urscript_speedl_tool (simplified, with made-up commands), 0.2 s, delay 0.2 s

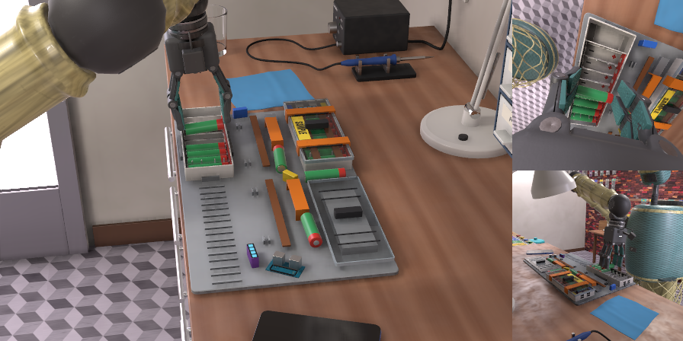R -103 644 1277, 9 100 1, 99 -9 13, 64. Camera 713, -1 51 86, 100 2 0

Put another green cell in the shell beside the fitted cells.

speedl(in_tool([0.000, -0.006, 0.024, 0.13, -0.01, 0.00]), a=5)
rq_move(128)
